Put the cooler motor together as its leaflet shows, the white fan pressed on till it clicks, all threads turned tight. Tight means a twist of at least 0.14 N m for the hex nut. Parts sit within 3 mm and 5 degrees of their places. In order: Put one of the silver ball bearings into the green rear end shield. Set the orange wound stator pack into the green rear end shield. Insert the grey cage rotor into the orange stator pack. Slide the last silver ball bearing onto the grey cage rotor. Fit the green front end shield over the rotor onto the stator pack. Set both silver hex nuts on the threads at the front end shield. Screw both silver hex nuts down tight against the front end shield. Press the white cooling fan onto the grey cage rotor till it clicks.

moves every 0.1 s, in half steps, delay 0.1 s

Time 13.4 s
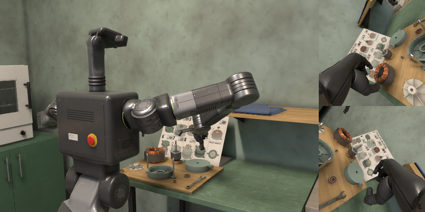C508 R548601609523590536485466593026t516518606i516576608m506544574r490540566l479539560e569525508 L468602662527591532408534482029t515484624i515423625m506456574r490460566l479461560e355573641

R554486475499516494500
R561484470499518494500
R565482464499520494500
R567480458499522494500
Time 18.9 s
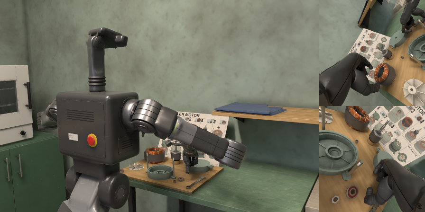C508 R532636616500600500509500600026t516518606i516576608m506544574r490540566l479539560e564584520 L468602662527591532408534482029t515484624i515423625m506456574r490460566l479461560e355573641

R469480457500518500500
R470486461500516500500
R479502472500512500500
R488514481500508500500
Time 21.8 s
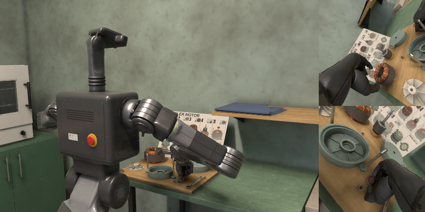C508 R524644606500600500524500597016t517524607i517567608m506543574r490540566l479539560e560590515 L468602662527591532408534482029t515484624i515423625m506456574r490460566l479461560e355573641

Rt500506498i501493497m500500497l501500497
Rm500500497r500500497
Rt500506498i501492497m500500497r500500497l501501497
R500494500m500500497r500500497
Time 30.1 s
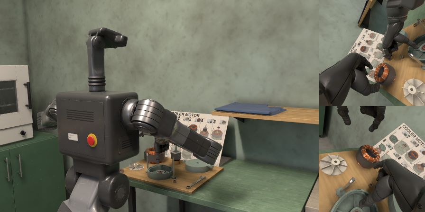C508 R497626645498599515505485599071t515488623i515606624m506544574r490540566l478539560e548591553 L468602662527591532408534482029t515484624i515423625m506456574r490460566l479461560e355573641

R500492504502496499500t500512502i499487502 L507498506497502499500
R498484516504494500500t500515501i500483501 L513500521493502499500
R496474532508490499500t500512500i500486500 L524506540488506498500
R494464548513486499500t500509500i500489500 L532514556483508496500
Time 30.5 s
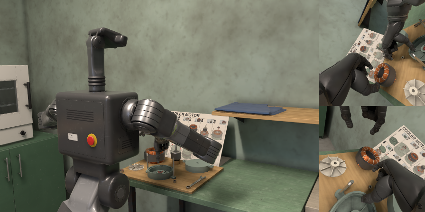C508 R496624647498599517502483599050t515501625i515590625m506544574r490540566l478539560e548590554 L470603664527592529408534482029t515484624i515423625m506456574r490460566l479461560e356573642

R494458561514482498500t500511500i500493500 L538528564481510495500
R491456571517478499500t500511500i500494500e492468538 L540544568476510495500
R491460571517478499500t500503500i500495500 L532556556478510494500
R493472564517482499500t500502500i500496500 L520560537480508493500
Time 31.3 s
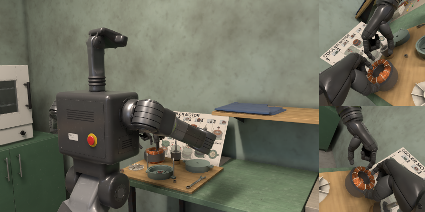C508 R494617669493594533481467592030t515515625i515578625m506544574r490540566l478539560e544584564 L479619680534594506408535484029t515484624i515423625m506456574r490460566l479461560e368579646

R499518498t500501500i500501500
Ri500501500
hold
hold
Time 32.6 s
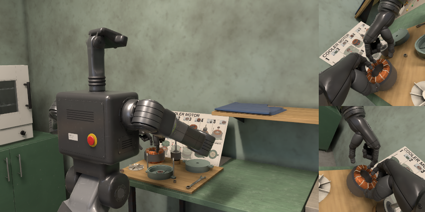C508 R493620670493594533481466592029t515516625i515578625m506544574r490540566l478539560e543586564 L479620680534594506408535484029t515484624i515423625m506456574r490460566l479461560e368579646

R501518497 L500518496
R500532496 L502532495501500502500
R499538498 L501540497
R499542498 L501544497
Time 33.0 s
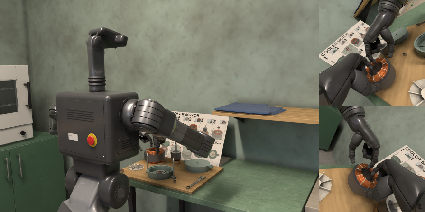C508 R493623670493594533481466592029t515516625i515578625m506544574r490540566l478539560e542587563 L479623679534594506408535484029t515484624i515423625m506456574r490460566l479461560e368580645

R499540498 L499542498
R500532496 L500532496e506508498
R501522497 L500522496
R501512497 L501508497
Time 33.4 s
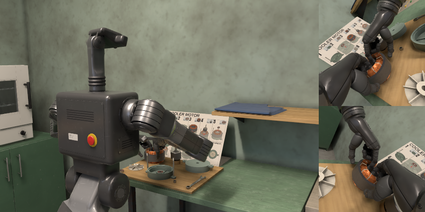C508 R493631670493594533481466592029t515516625i515578625m506544574r490540566l478539560e540591562 L479631679533594506407534484029t515484624i515423625m506456574r490460566l479461560e369583644

hold
hold
hold
Rt500505500i500495500 Lt500495500i500505500
hold
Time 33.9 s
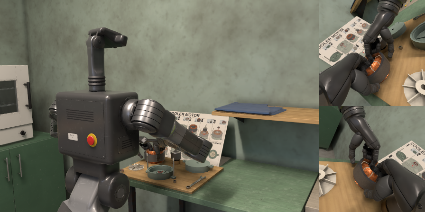C508 R493632670493594533481466592030t515516625i515578625m506544573r490540566l478539560e540592562 L479632679534594506408534484029t515484624i515423625m506456574r490460566l479461560e370583644

Rt500505500i500495500 Lt500495500i500505500
Rt500505500i500495500 Lt500496500i500505500
Rt500505500i500495500 Lt500496500i500505500
Rt500505500i500495500 Lt500496500i500505500
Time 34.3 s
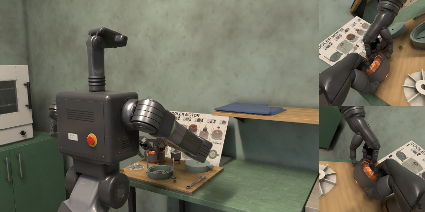C508 R493632670493594533481466592021t515522625i515572626m506544573r490540566l478539560e540592562 L479632679534594506407534484021t515478624i515429625m506456573r490460566l479461560e370583644

Rt500505500i500499500 Lt500496500i500500499
Rt500505500 Lt500496500i500499500
Rt500507498i501492498 Lt500496500
Rt502520493i503477493m500500498r500500498l500500498 Lt500501500
Rt504532487i506465486m500500497r500500497l501500497 Lt501487497i502514497m500500499r500500499l500499499
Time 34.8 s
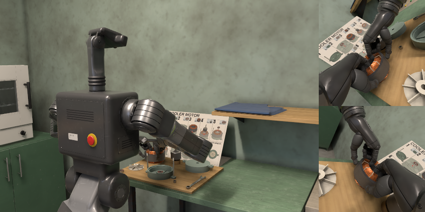C508 R494632670493594533481466592014t515528625i515570626m506544573r490540566l478539560e540592562 L479632679534594506407534484016t515473625i515428626m506456573r490460566l479461560e370583644

Rt504535485i506462483m500500497r500500497 Lt503474491i504528491m500500497r500500497l500500497
Rt505534485i507462483m500500497r500500497l501501497 Lt504465484i506536484m500500497
Rm500500497r500500497 L500500496m500500497r500500497l501500497
Rm500500497r500500497l500500498 Lt504466485i506537484m500500497r500500497l501499497
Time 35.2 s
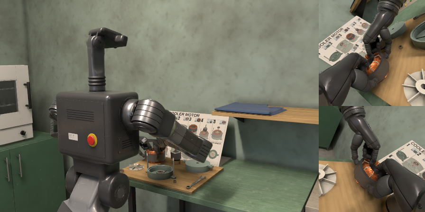C508 R494633670493594533481466592011t515530624i515569625m507544569r490540562l479540556e540592562 L479633679533594506407534484011t515469623i514431625m506456571r490460563l479461557e370583644

Rm500500497r500500497l500500498 Lm500500497r500500497
Lt504467485m500500497r500500497l500500498
Rm500500497r500501497l500501498 Lm500500497r500500497l500500498
R498494494 L500496496
R498488494 L500488496m500500497r500499498l500499498
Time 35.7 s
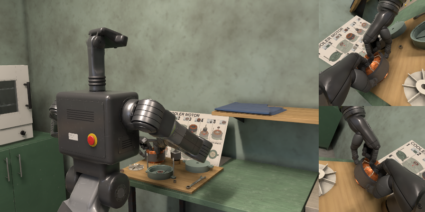C508 R494633670493594533481466592011t515530624i515569625m507544565r490541558l479540553e540592562 L479633680533594506407534484011t515469623i515430625m506456566r491460559l479460553e370583644

R498476496m500501498r499501499l500501498 L500476496
R498460496 L500460496
R499440498504498500500e517472508 L501440497m500499499r499499499l500499499
R500422496i506463483r500501499e519464509 L500424496
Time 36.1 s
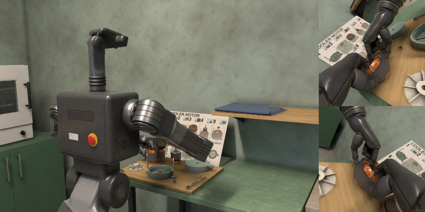C508 R493630670493595532481468593012t516529624i516568626m507545563r490542557l478541551e540591562 L479630680532595505407533483011t516470624i516431626m506456563r491459557l479459552e369582645

R500412496506500499500e519462509 L502412495504500494500
R499400494506500499500 L500400496r500499499
R499404494506500499500 L499406494504500494500
R500412496506500499500 L499412494
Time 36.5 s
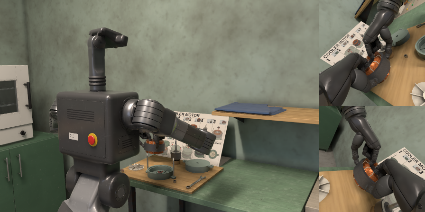C508 R493615669494594533480467592013t517528624i515567626m507545562r490543556l478541551e544584564 L479615679533594507407533484012t516470624i516431626m506455563r490458556l478459551e368577646

R501432487506500499500 L500432485502500495500
R503444472 L503444472502500495500
R508454453506500499500 L506454454504502494500
R510460437506500499500 L510460437
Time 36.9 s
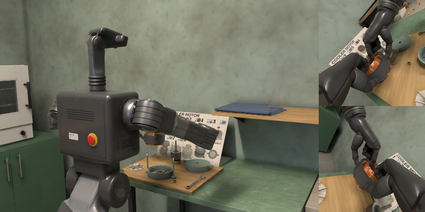C508 R494604667494594534480466592013t517528624i515567626m507545562r490543556l478541551e547579564 L479604677534594508408535484012t515470624i516431626m506455563r490458556l478459551e366573647

R512468421 L511468419504500494500
R515472407506500498500 L512474406
R515478398e544504429 L515478398504500494500
R515484393506500498500e542506421 L515484393
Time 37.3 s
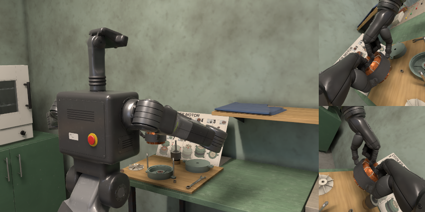C508 R496600652496593536479464591013t517528624i515568626m507545562r490543556l478541551e553579556 L481600662535593509408536484012t515470624i516431626m506455563r490458556l478459551e365573647

R516490395506500499500t501535484e538506416 L515490393504502494500
R515496393506498499500e536508411 L515496393
R514500396506498499500e531506409 L514500396505500496500
R512506401506500498500e524506409 L512506401505500496500
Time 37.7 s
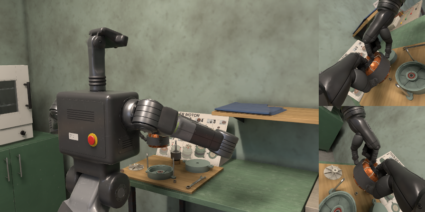C508 R499600633496593537479463590013t516528624i515567626m507545562r490543556l478541551e561580540 L485600643537592511409538485012t516470624i516431626m506455563r490458556l478459551e368579645

R513510412506500498500e519504412 L512510410
R511516424e513504418 L509516424
R507522440506498499500e507506430 L505522441502500495500
R504528459e500510444 L502528460
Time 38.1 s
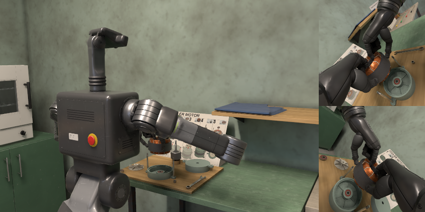C508 R501603617497592539479462590013t516528624i515567626m507545562r490543556l478541551e564581524 L487603627537592512409539486012t516470624i516431626m506455563r490458556l478459551e374588643

R501538476e493518457 L501536476502502495500
R499546487504500498500e489524470 L498546490503502497500
R498550494e486526478 L498550494
R497544497e487524479 L497544497
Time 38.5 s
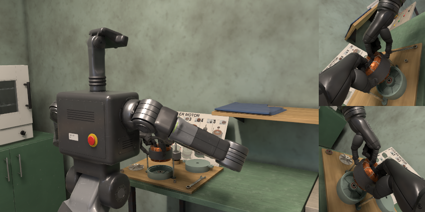C508 R502612613498592539478461589013t516528624i515567626m507545562r490543556l478541551e563585516 L487612623538592513409540486012t516470624i516431626m506455563r490458556l478459551e374594639

R499534498506500499500e488518483 L497532497502500495500
R498522496e492514486 L497522497
R498510496e496508491 L497510497
Re498502494
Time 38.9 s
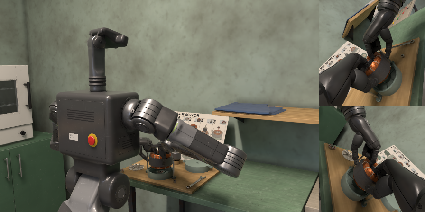C508 R502620613499592540478460589013t516528624i515567626m507545562r490543556l478541551e561589513 L487620623538591514409540486012t516470624i516431626m506455563r490458556l478459551e372598635

L497492497
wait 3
Rt501535485i507463482
R497490499
hold
hold
L497490497
hold
hold
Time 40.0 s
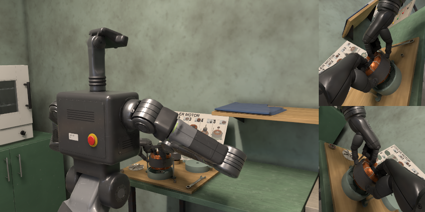C508 R502621613499592540478460589013t516528624i515567626m507545562r490543556l478541551e561589513 L487621623538591514409540486012t516470624i516431626m506455563r490458556l478459551e372598635

R496496495 L494498496
R494504496505500502500 L492504497
R494510496 L494510496
R497510497 L496510495
R498508496 L497508497501502497500
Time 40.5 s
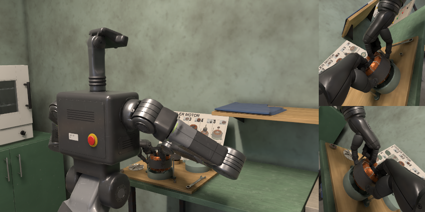C508 R501623613498591541479460589013t516528624i515567626m507545562r490543556l478541551e560590513 L487622623538591514409540486012t516470624i516431626m506455563r490458556l478459551e370598634

R498506496 L497506497
R497502497 L497504497
R498502496 L498504496
R499500498 L498502496
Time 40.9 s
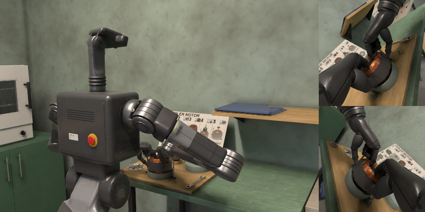C508 R501626613498591541479460589013t516528624i515567626m507545562r490543556l478541551e559592512 L487626623538591514409540487012t516470624i516431626m506455563r490458556l478459551e370599633

R499500498t500535485 L498500496
R499500498 L497500497t502466485i506537483r500499500e497496499
R498500496506498499500 L497500497e497496499
R498500496 L497500497e497498497
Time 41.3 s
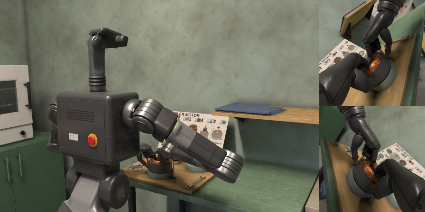C508 R501628613498591541479460589013t515528624i515567626m507545562r490543556l478541551e559593511 L487627623538591514409540487012t516470624i515431626m506455563r490458556l478459551e370600632

R498500496 L497500497e498502494
L497498499e498502496
Le499502498
L497492499
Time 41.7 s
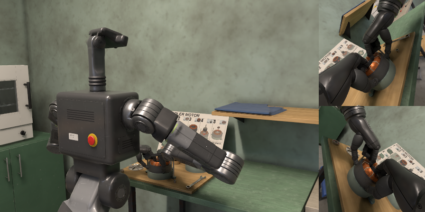C508 R501629613498591542478459589013t515528624i515567626m507545562r490543556l478541551e558593511 L487629623538591514409540487012t516470624i514431625m506455563r490457556l478459551e369600632

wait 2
R497498497500500500500t500519494i503480493 L499498498502500499500t500482494i504520494
Rt499500500i500499500 Lt500499500i500501500
R498496496t500499500i500501500 Lt500501500i500499500
Rt500499500i500502500 Lt500501500i499498500
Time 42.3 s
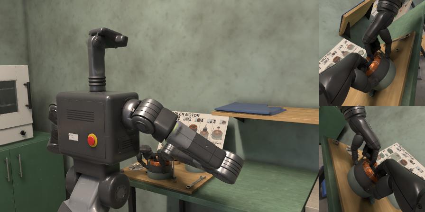C508 R501629613498591541478460589015t514527624i515568626m507545562r490543556l478541551e558593512 L487629623538591514409540487014t516472624i515431626m506455563r490457556l478459551e370600632

Rt501499500 L497500499499500498500t500501500i500498500
Rt500498500i500501500 Lt500501500i500498500
Rt501492500i501507500m500499504r500500503l500499503 Lt499510500i500493500m500501504r500501502l500500502
R500500500i501508499m500499506r500499504 Lm500501506r500502506l500501503
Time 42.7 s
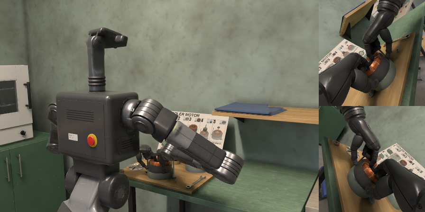C508 R501629613498591542478459589019t514524624i514571626m507545562r490543556l478541551e558593511 L487629622539591514410541487018t516474624i514427626m506455563r490457556l478459551e369600632

Ri501505499m500500506r500498507l501498506 Lt499507500i500497499m500500506r500501505l501502506
Ri500501500m500500506l500499504 Li501501499m500500506r500501503
R500492500i500499500m500500505r500500503l500500502 L500490500i501502500m500500505r500500502l500500503
R500478500i500498500m500499504r500500502l500500502 L500476500m500501504r500500502l500500502
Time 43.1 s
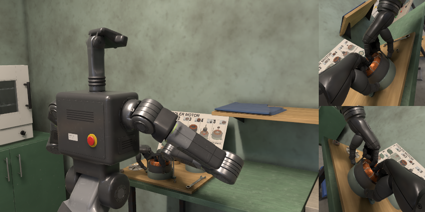C508 R501629613498591542478459589028t515517624i515578625m507544570r490541563l478539556e558593511 L486629622539591514410541487028t515483624i515423625m506456570r490459562l479460557e369600632

R500456500r500500502l501499503 L500456500m500500502r500500502l500500502
R500438500 L500438500m500500501r500500502
R504428500499502498500m500500501r500500502 L502430504498496501500r500500502
R513428499500502496500e522460517 L507434510492492501500
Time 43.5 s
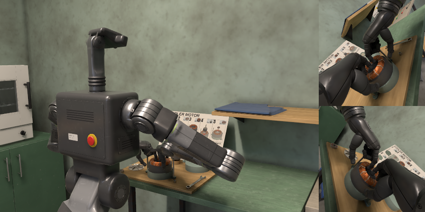C508 R501622613498591542478459589027t515517624i515576625m507543573r490541565l479539559e560591512 L486622622539591514410541487028t515483624i515424626m506456574r490459564l479460559e370598634

R532432497499504494500 L519442524486484502500r500501501
R557440495499506492500 L534454544479478502500
R581452496498508490500 L547466560477474501500e556492524
R600464494499508487500 L553476569474474500500e555492522
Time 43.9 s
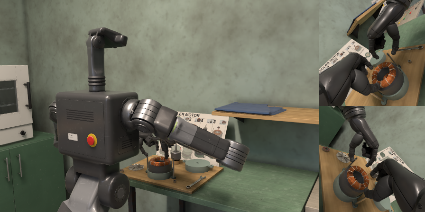C508 R506609613502591541479460589027t515517624i515576625m507543574r490541566l479539560e565582513 L489611627537592510411538476028t515483624i515424626m506456574r490460566l479460559e377596639

R609474495498508486500 L551484568477474497500
R608480493498510486500 L541492561479478496500
R597486493497508488500 L530496546485482496500
R580492494498506490500 L520496533490488498500
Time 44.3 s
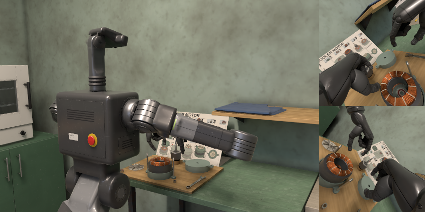C508 R527604611513591540481463591027t515517624i515576625m507543574r490541566l479539560e568571504 L499608639537593501417533455028t515483624i515424626m506456574r490460566l479460559e387595642

R562494498499504492500 L512498519493492499500
R543496499499504494500
R526498500
R511498500
